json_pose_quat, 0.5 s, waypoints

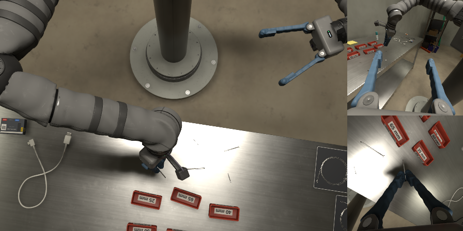R 583 -246 925, 31 -21 -93, 43 -84 33, 1. L 414 141 1054, 1 -99 -12, -100 -1 -1, 124. Camera 568 -181 1808, -12 3 -99, 32 95 -1
{"right": {"position": [0.583, -0.246, 0.925], "rotation": [0.140, 0.951, 0.246, 0.125], "gripper": 0.001}, "left": {"position": [0.414, 0.141, 1.054], "rotation": [0.462, 0.529, -0.530, 0.475], "gripper": 0.124}}

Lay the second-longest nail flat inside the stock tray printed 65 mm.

{"right": {"position": [0.685, -0.212, 0.925], "rotation": [0.108, 0.850, 0.505, 0.108], "gripper": 0.000}}
